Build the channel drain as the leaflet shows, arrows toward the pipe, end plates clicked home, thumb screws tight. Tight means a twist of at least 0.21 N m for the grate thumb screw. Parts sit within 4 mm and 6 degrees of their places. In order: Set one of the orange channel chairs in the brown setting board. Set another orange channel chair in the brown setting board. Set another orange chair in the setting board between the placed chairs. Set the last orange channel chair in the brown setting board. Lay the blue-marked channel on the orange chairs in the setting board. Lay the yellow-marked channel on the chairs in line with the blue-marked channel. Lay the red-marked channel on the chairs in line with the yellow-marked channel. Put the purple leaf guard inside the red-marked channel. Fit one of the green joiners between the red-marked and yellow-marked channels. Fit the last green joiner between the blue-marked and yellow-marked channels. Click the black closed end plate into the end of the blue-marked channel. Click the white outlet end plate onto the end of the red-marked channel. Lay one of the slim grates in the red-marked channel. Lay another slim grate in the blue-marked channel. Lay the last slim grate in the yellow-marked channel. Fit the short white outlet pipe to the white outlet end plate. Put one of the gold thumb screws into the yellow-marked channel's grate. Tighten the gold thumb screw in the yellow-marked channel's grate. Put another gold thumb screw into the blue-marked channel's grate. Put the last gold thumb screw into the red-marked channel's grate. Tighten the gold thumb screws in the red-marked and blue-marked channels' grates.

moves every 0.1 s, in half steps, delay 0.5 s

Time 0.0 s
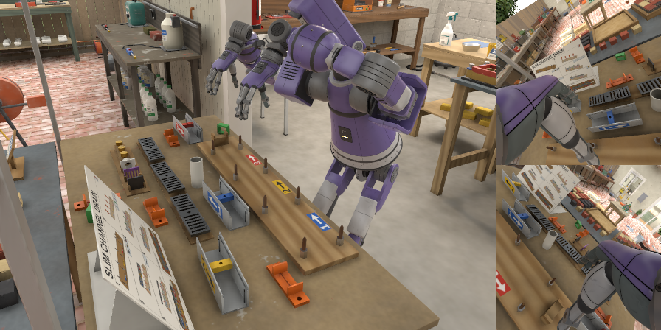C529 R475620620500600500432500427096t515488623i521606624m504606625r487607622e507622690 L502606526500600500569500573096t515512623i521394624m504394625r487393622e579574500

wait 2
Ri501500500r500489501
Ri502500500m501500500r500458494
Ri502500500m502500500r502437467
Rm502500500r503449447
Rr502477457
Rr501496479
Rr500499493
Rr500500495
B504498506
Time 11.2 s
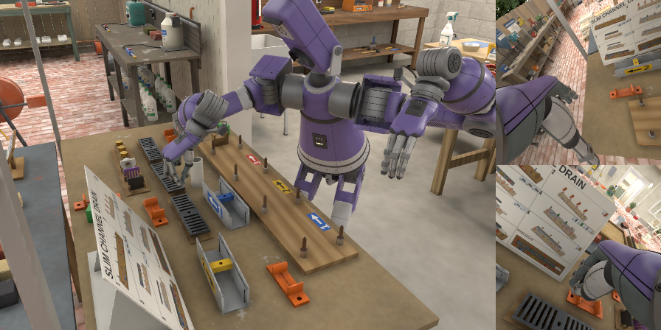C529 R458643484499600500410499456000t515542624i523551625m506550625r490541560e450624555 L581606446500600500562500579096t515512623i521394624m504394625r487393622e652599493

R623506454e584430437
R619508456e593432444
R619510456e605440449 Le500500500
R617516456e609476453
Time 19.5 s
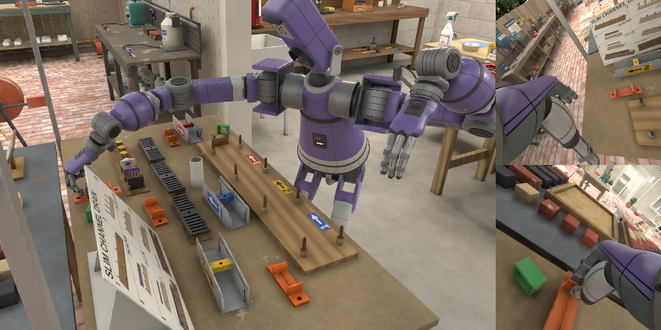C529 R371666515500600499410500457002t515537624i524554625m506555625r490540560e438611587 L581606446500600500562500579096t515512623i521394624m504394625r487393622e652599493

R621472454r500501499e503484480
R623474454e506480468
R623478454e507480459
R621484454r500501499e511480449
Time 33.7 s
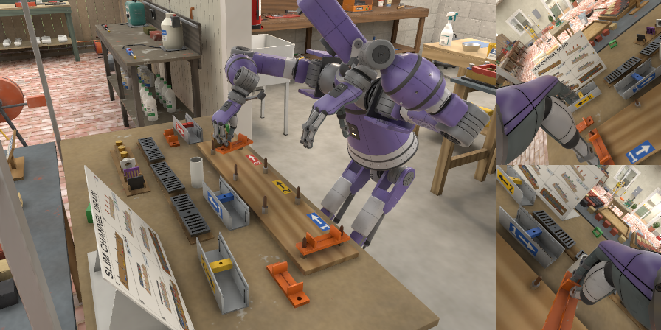C529 R478650565499600500425499433002t515536624i524553625m506554625r490543555e489602657 L547606477500600500593500537096t515512623i521394624m504394625r487393622e631600483

R519522485500516500500e501500458
R506514498
R502504500500502498500
hold
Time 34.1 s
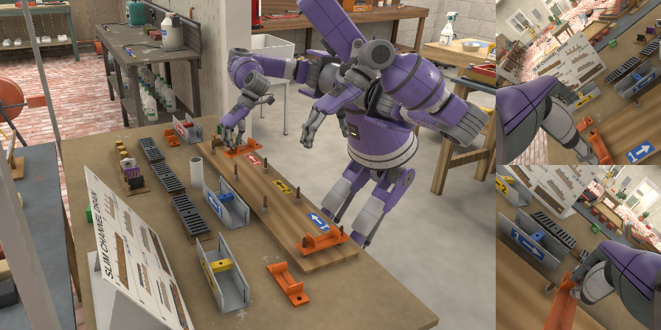C529 R489652556499600500414499449002t515536624i524553625m506554625r490543555e487601642 L547606477500600500593500537096t515512623i521394624m504394625r487393622e631600483

hold
R496506498502508498500
R494512498504514496500
R496518498504510496500
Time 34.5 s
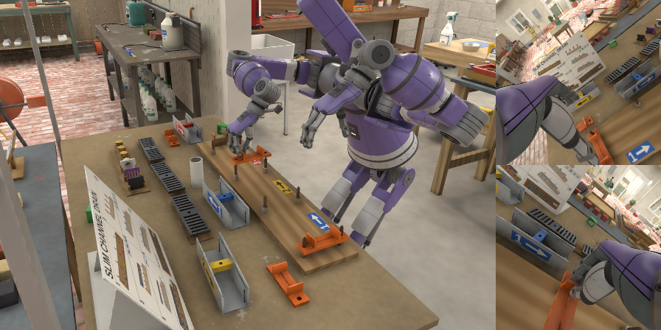C529 R491655554500600500410500456002t515536624i524553625m507554625r490543555e488602637 L547606477500600500593500537096t515512623i521394624m504394625r487393622e631600483

R498522500
R500524500
R500526500
R500528500
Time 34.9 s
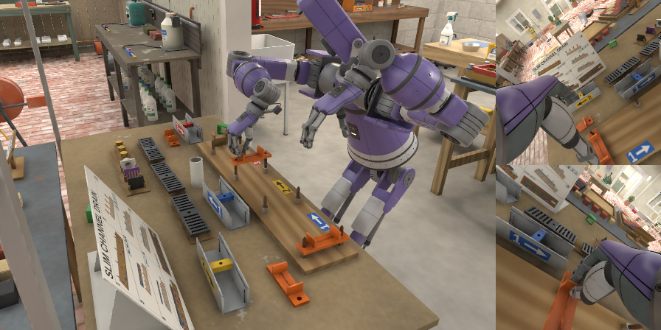C529 R491656554502600501408502461002t515536624i524553625m507554625r490543555e488602635 L547606477500600500593500537096t515512623i521394624m504394625r487393622e631600483

R500528500
R500524500
R500518500
hold
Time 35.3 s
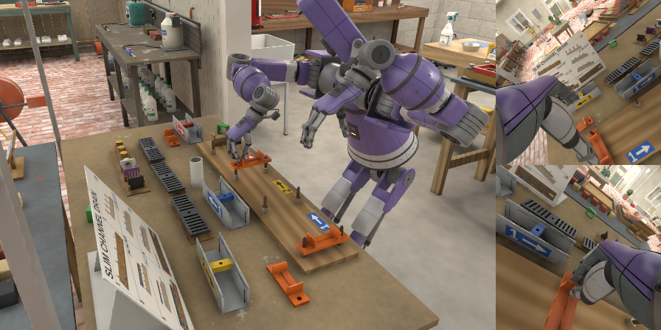C529 R490662554502600502407503462002t515536624i524553625m507554625r490543555e487605634 L547606477500600500593500537096t515512623i521394624m504394625r487393622e631600483

hold
hold
hold
Li501500500r500508501
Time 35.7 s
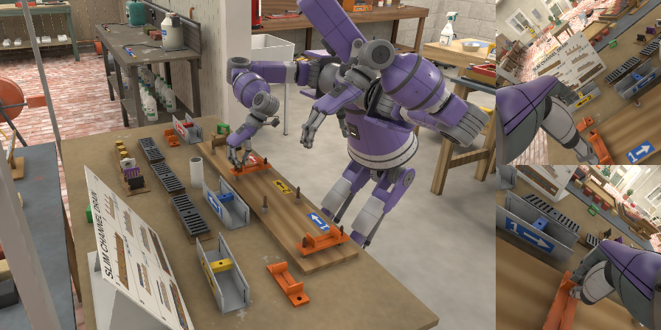C529 R490667554502600502407503463002t515536624i524552625m506554625r490543555e487608634 L547606477500600500593500537096t515512623i521394624m504394625r487393622e631600483

Li502500500m501500500r500538496
Li502500500m502500500r502563471
Lr502554450
Lr503527454
Lr501505473
Lr500500491
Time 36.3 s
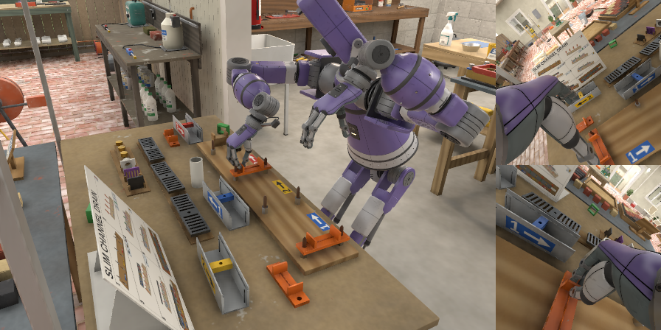C529 R490667554502600502407503462002t515536624i524552625m506554625r490543555e487608634 L547606477500600500593500537096t515512623i522394624m504394625r488399622e631600483

Lr500499495
Rt502510497i498494498m500497499 L495510492t500495501i501509501m500506500
R502500500t500501500i500499500m500499500 L489528479t500489501i501514501m500511500
R504498500t500499500i500501500m500501500 L477552457t500489501i500514500m500512500
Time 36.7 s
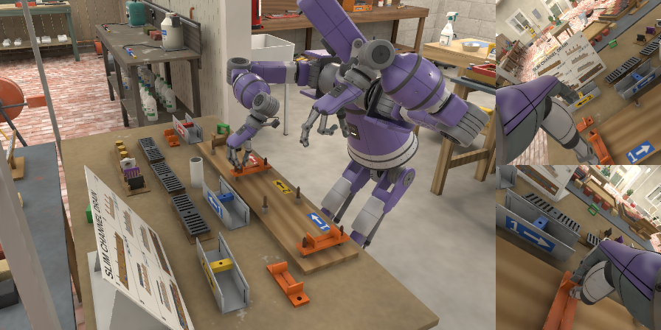C529 R490667554502600502407503462002t515536624i524552625m506554625r490543555e487608634 L547606477500600500593500537096t515512623i523394624m506394625r490460573e631600483

R504498500t500499500i500502500m500502500 L466578438500498500500t500488500i500511500m500512500
R504486500t500498499i500502499m500502499e502484498 L459594422t500488500i500512500m500512500
R504466500t500497499i500502499m500503499 L459596420500498500500t500487500i500506500m500512500
R497444512500498500500t500497500i500507500m500506500r500498504 L459596420500496500500t500494500i500505500m500505500
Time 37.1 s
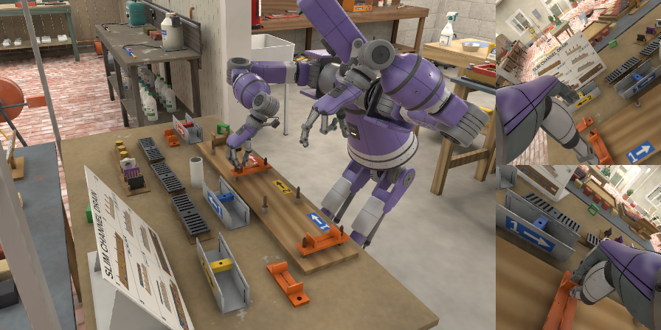C529 R491667554502600502407503462003t515535624i524553626m506554625r490543555e487608634 L546608476500600500593500537096t515509624i524400625m506397625r490459566e631600483

R482424535500492500500t500499500m500505500r500497506 L457600419t500496500m500505500
R470416556500486500500r500498508 L455600421498496502500i500502500m500501500
R465420572500482500500e512468601 L455598423t500491500i500505500m500505500r500500498e450524497
R459422583498482502500r500500504e521476611 L459598426498496502500t500499500i500501500m500501500r500501500e440526498
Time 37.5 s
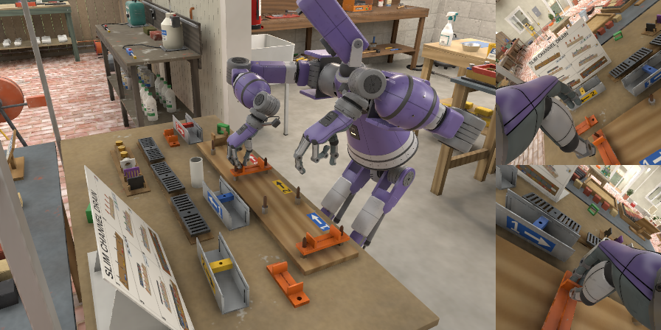C529 R491664554502600502407503462007t515533624i524555625m506557625r490543555e487605634 L539625462501600500592499538064t515494624i524417625m506413625r490459566e628605482

R457426587498484502500i499500500e527486609 L464594434i500499500r500500501e440530502
R458428589500484500500r500500502e533494602 L473582452498498500500t500503500i500498500
R456428589500484500500e536500590 L484558471498498500500
R455430587500484500500e537502580 L493530488
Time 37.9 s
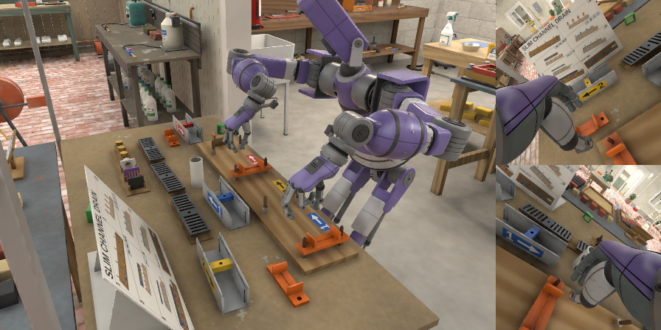C529 R487648563502600502410502456015t515532624i524562626m506562625r490541562e489598650 L530646445501600501591499541054t515488624i524420625m506419625r490459566e618611480

R456428591500486500500e539502574 L498514498
R457430587500488500500
R456430589500488502500
R461436579500490502500
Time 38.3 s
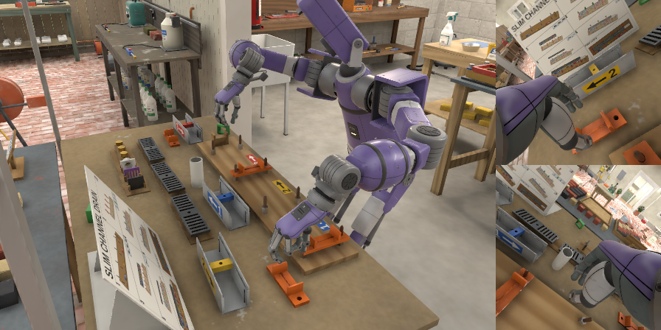C529 R478633581501600501417501445015t515532624i523562626m506562625r490541566e495597672 L523665432501600500591499542052t515487624i524420625m506420625r490460566e607616481

R468444566502494500500
R479462545
R489482521
R496496504500500500500
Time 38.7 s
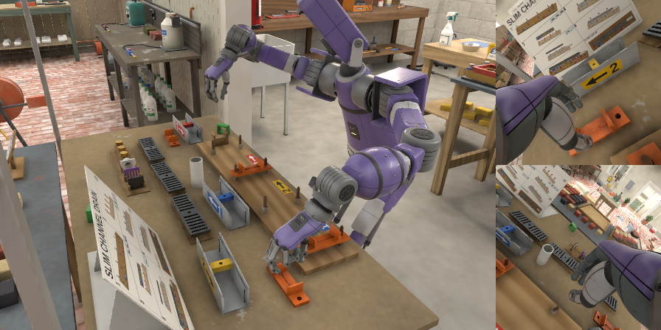C529 R468617601500600500423500436015t515532624i523562626m506562625r490541566e503598685 L523667432500600500590500543052t515487624i524420625m506420625r490459566e607617481

hold
hold
hold
hold
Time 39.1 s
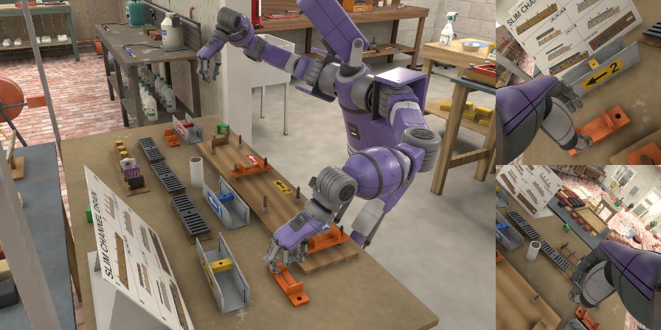C529 R462607613500600500425500433015t515532624i523562626m506562625r490541566e505597688 L523667432500600500590500543052t515487624i524420625m506420625r490459566e607617481

R500502498
hold
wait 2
L500522500
L498542498
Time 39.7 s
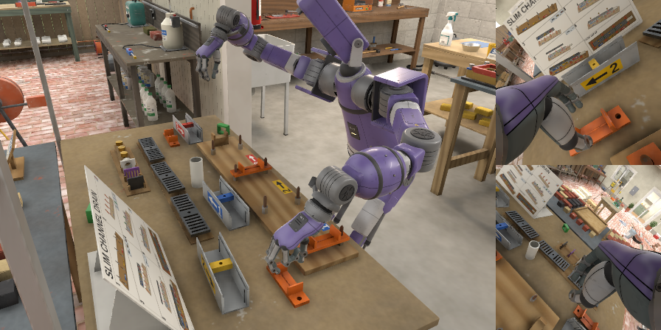C529 R462607613500600500425500433015t515532624i523562626m506562625r490541566e504597688 L523667432500600500590500543052t515487624i524420625m506420625r490459566e607617481

L500552498
L500550500
L500542502
L500532500
L500522500
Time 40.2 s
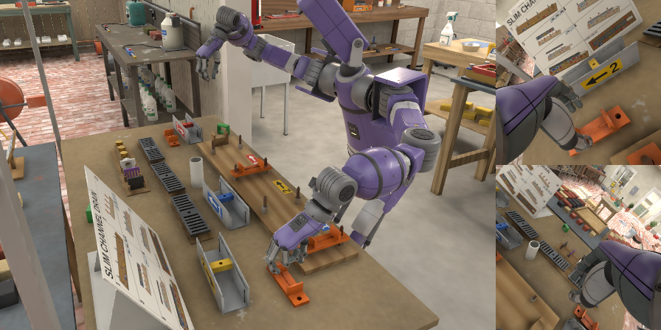C529 R462607613500600500425500433015t515532624i523562626m506562625r490541566e504597688 L523671432500600500591500543052t515487624i524420625m506420625r490459566e607619481

L500512500
L500506500
hold
Lm501500500
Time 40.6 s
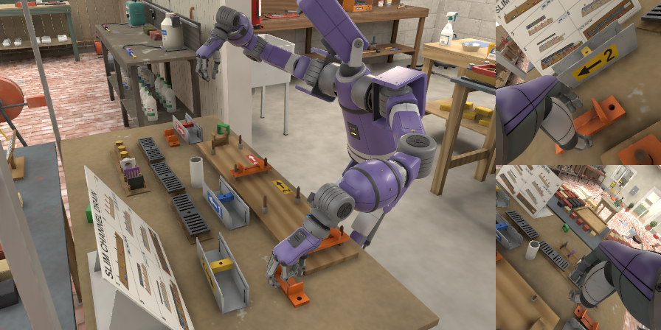C529 R462607613500600500425500433015t515532624i523562626m506562625r490541566e504597688 L523680431500600500590500543052t515487624i524420625m506420625r490459566e606623482

hold
Lt500497500i500503500m501503500
Lt500495500i500505500m500505500
hold
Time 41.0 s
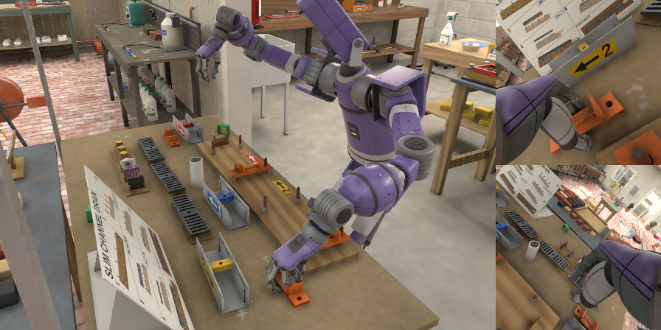C529 R462607613500600500425500433015t515532624i523562626m506562625r490541566e504597688 L523682431500600500590500543052t515487624i524420625m507420625r490459566e605623482

Lt500495500i500505500m500505500
Lt500495500i500505500m500505500
Li500505500m500505500
Lt500495500i500505500m500505500
Lt500495500i500505500m500505500
Lt500499500i500505500m500499500
Lt500498500i500501500m500501500
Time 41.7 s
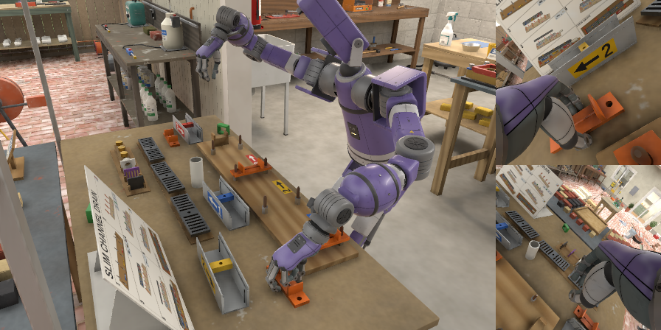C529 R462607613500600500425500433015t515532624i523562626m506562625r490541566e504597688 L523682431500600500590500543043t515484625i524425625m507426625r490459566e605623482

Lt500493499i499502499m500503499r500500499
Lt501488498i499504499m500505499r500500497
L500500500t501485497i499506498m499506498
L500482500r500500497
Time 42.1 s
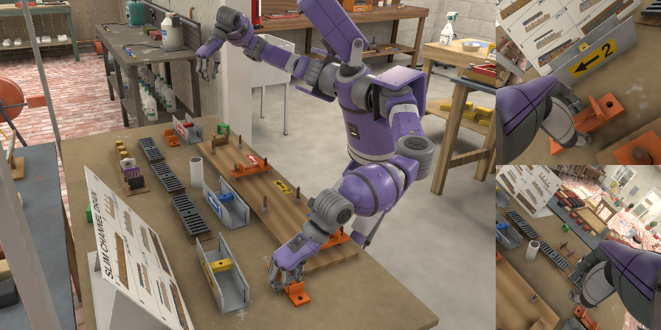C529 R462607613500600500425500433015t515532624i523562626m506562625r490541566e504597688 L523682431500600500590500543038t515483625i524430626m507430625r490459566e605623482

L500454504500504500500m499507498r500500497
L501418518500516502500i499507499
L500398538500528500500r500500497
L500400564500542500500e526462494
L502414588502552500500t500487498m500506498r500499497e528466496
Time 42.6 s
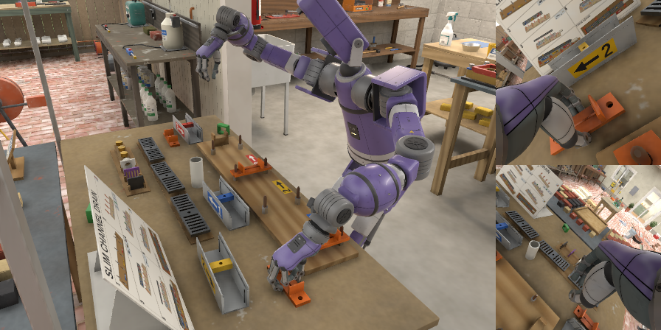C529 R462607613500600500425500433015t515532624i523562626m506562625r490541566e504598688 L523682431501600500590500543035t515481624i524430625m506431625r490459564e606623482

L503432606502560500500
L501444616500564500500
L502462622500566498500r500499498
L502474628502568498500
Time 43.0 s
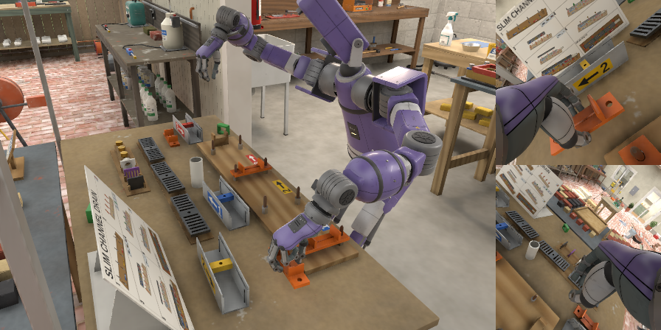C529 R462607613500600500425500433015t515532624i523562626m506562625r490541566e504598688 L523664437500600499596500529035t515481624i523430625m506431625r490459560e610616480

L502486630502568500500
L504498628502568500500e486500501
L502510630502570498500
L502522624502568498500
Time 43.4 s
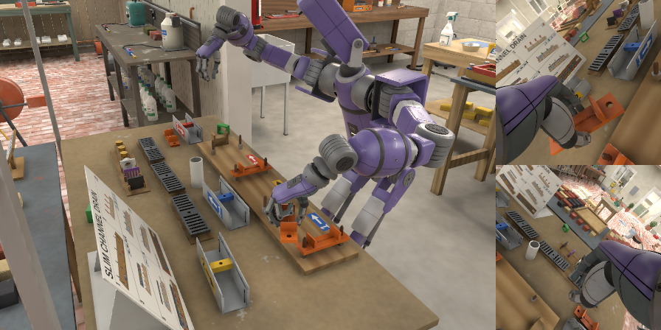C529 R462607613500600500425500433015t515532624i523562626m506562625r490541566e504598688 L523650460499600499599500485035t515481624i523431625m506431625r490458558e614613480

L503540606502562500500
L501550582502554500500
L501544544502532500500
L501534520502516500500
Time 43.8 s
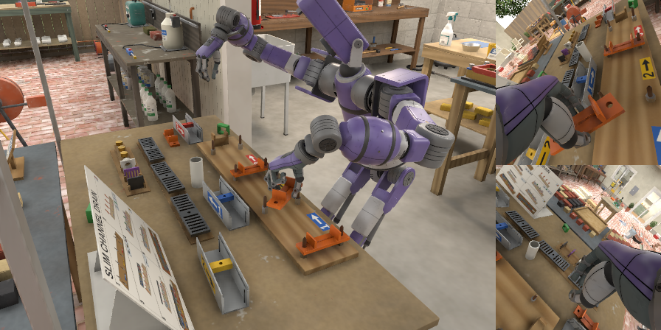C529 R462607613500600500425500433015t515532624i523562626m506562625r490541566e504598688 L523648487499600499579500439035t515481624i523431625m506431625r490458556e611614480

L500518504
L500506500
hold
hold
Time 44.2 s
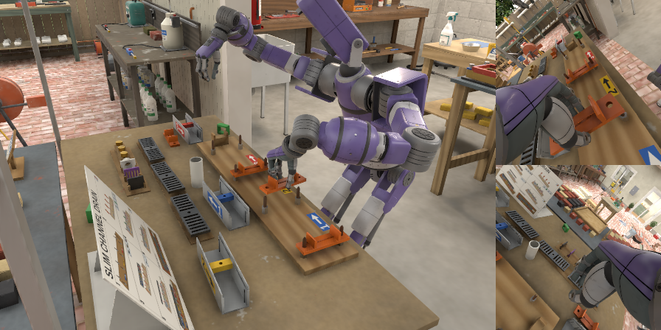C529 R462607613500600500425500433015t515532624i523562626m506562625r490541566e504598688 L523657508500600499547500412035t515481624i523431625m506431625r490458556e604619481

L500504502502502498500
L498510506
L498518504502502500500
L500522502e502502500
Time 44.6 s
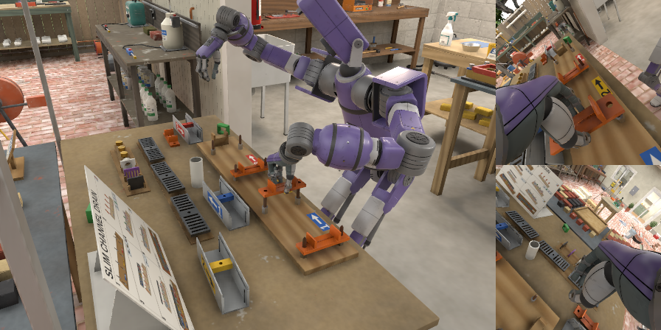C529 R462607613500600500425500433015t515532624i523562626m506562625r490541566e504598688 L524660509499600500544500410035t515481624i523431625m506431625r490458556e604620481

L500524500
L500526500
L500528500
L500528500
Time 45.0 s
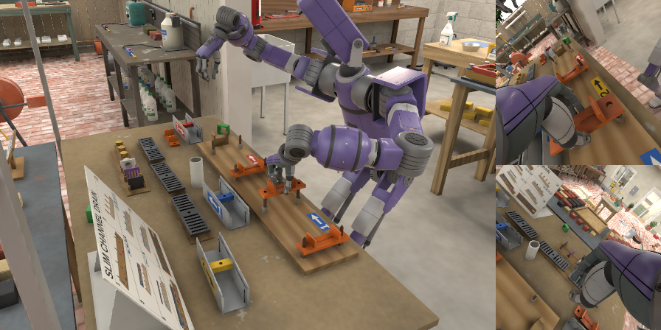C529 R462607613500600500425500433015t515532624i523562626m506562625r490541566e504598688 L523662509500600501543501410035t515481624i523431625m506431625r490458556e603621482

L500526500
L500522500
hold
hold
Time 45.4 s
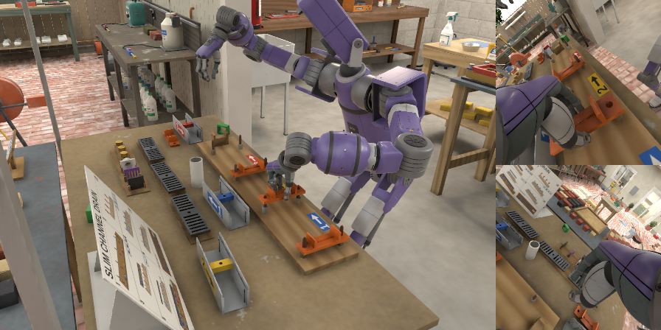C529 R462607613500600500425500433015t515532624i523562626m506562625r490541566e504598688 L523668509500600501543501410035t515481624i523431625m506431625r490458556e603622482

hold
R485514511500506500500t500498501i500502500m500502501 Lt500490499i500505499m500505499
R465532524500514500500 Lt500497500i500502500m500502500
R445554542500532500500t500498500m500502500 L500498500t500501500i500499500m500499500
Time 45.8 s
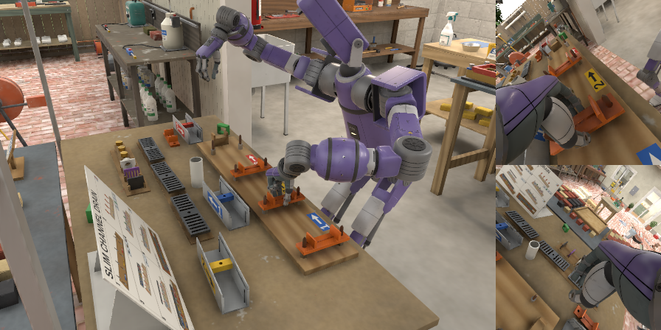C529 R462607613500600500425500433015t515532624i523562626m506562625r490541566e504598688 L523672510500600501543501410035t515481624i523431625m506431625r490458556e603624482

R429570555500548500500 L500492500t500501500i500498500m500499500
R420578563500562500500 L500474500t500501500i500498500m500498500
R418578563500570502500e502514504 L500452498500496500500t500502500i500497500m500498500
R418578563502578502500e494510494 L505440492500480498500t500505500i500492500m500492500r500501503
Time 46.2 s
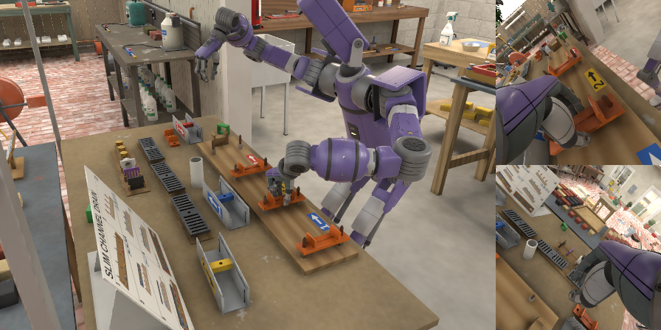C529 R458610615500600500422500437018t515530625i523563626m506563626r490541566e505599689 L523672509500600501543501410036t514482625i524431626m506431626r490458556e603624482

R418578563502582502500e483504479 L513432483500460500500i500492500m500491500r500501505
R418578561500588502500 L522420467500436500500t501502500r500501505
R423572557500588502500 L531412456500422500500r500501506
R427572555502588502500 L537406448500414500500r500501505e584452501
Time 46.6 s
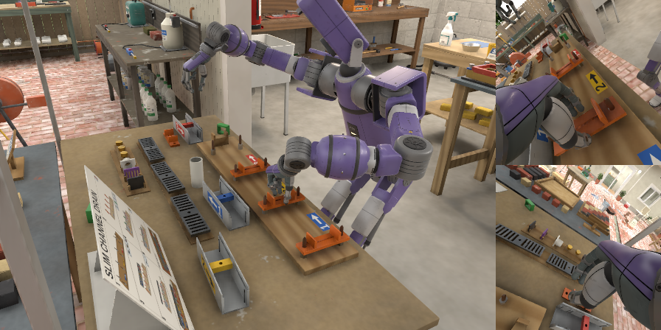C529 R441626628501600500403501476020t515529624i523564626m506564625r490541566e506604692 L523667509500600501544501410040t514484625i523428626m506429626r490458556e604622482

R429574553502590502500 L540400441500410500500e576458505
R437572546502586502500 L542398437500412500500e559464506
R450566537502574500500 L544402437500418498500
R467550524500554502500 L544394435500422498500
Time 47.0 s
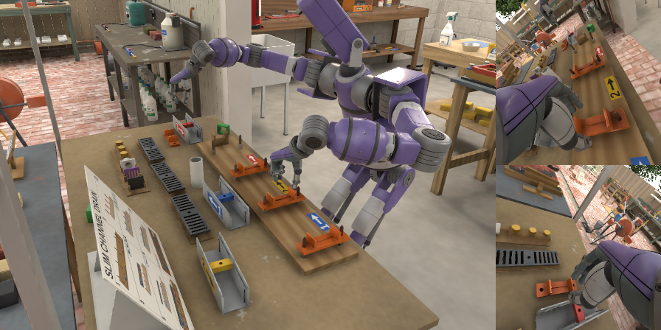C529 R424642641501600499407501538020t515529624i523564626m506564625r490541566e501605685 L528650503500600500577501436052t515487625i524420626m506420626r490459562e617615480

R485536509500532502500 L542398439502432498500
R494520502502516502500 L539408445500450500500
L529426456500466500500
L516456475500482498500
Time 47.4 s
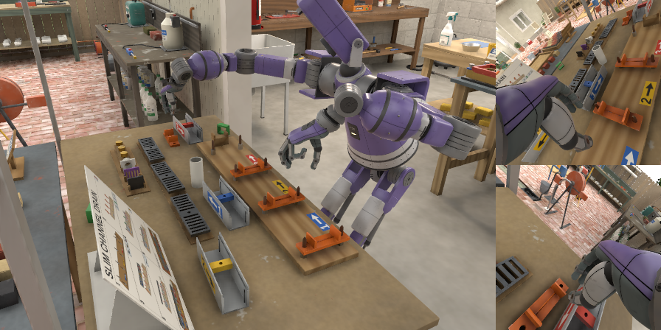C529 R411658652501600500446501584020t515529624i523564626m506564625r490541566e491609666 L537628490500600500600500496052t515487625i524420626m506420626r490460566e630607482

hold
L500500500
hold
R500502498
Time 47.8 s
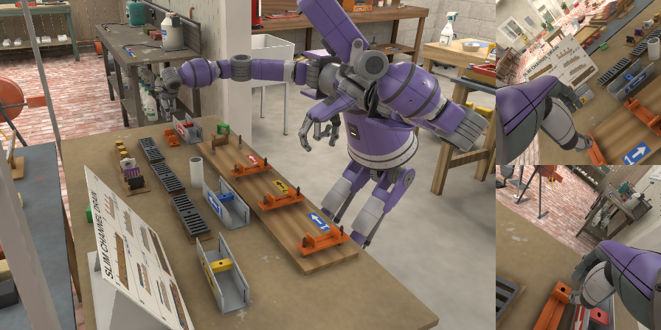C529 R409663653500600500460500592020t515529624i523564626m506564625r490541566e489611659 L545608478499600500594501535052t515487625i524420626m506420626r490460566e631602482

R502520500498500500500
R502540500
R502548500500502500500
R502548498
R502540500
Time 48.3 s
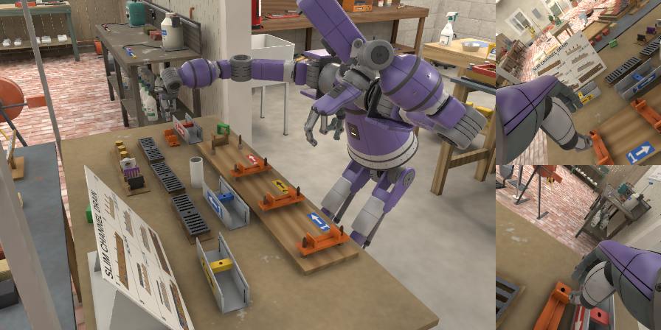C529 R409663653500600500460500592020t515529624i523564626m506564625r490541566e489611659 L546607477500600500593500538052t515487625i524420626m506420626r490460566e630601482

R500530500
R500520500
R500514500
hold
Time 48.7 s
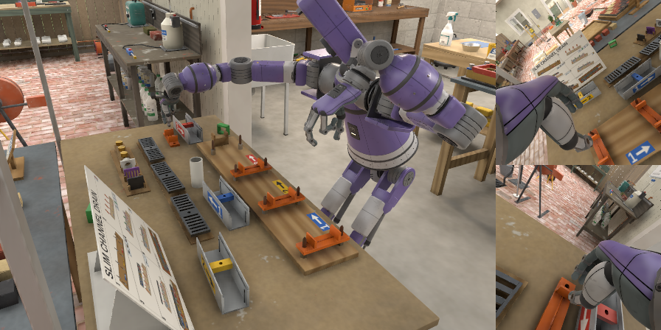C529 R409671653500600500461500592020t515529624i523564626m506564625r490541566e489615658 L546607477500600500593500537052t515487625i523420626m506420626r490460566e630601482

hold
R500500500
hold
Rt500503500i500496499m500498500
